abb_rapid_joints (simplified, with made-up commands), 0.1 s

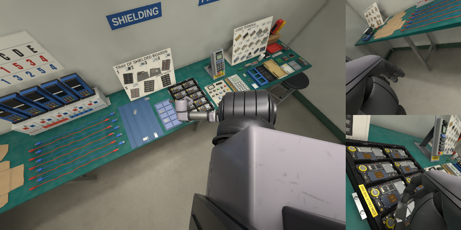R joints -27 26 93 -11 -81 122, 201 -537 32, 3 -3 -100, -32 -95 2, 20, tips 15 22 109, 23 70 110, 5 45 64, -12 42 57, -28 39 52. L joints -43 43 134 9 -52 37, 299 360 194, 0 0 -100, -100 0 0, 96, tips 15 12 123, 26 -105 124, 5 -106 125, -16 -106 122, -40 -102 103. Torso joints 614. Base. Head -76 66. Camera 174 -58 900, 10 -40 -91, -97 -24 0
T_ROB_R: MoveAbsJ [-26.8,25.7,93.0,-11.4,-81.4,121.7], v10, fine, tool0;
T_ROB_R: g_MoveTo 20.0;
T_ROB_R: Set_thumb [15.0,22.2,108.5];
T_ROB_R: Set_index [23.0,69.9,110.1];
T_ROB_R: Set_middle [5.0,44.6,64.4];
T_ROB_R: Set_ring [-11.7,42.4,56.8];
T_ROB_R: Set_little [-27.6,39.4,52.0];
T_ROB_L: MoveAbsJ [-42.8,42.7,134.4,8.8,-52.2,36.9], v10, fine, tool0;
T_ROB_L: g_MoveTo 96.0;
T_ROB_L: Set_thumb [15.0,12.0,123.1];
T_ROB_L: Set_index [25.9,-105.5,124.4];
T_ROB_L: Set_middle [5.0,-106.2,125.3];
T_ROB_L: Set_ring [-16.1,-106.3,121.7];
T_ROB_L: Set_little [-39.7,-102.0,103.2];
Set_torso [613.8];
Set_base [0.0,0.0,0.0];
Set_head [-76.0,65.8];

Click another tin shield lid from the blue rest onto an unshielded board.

T_ROB_R: MoveAbsJ [-28.3,29.0,92.2,-5.5,-84.0,130.4], v300, fine, tool0;
T_ROB_R: g_MoveTo 4.9;
T_ROB_R: Set_thumb [16.4,26.1,107.5];
T_ROB_R: Set_index [23.0,65.7,108.6];
T_ROB_R: Set_middle [5.0,44.7,64.4];
T_ROB_R: Set_ring [-11.6,42.4,56.8];
T_ROB_R: Set_little [-27.3,39.5,51.9];
T_ROB_L: MoveAbsJ [-42.8,42.8,134.4,8.7,-52.2,37.0], v10, fine, tool0;
Set_head [-75.9,65.8];
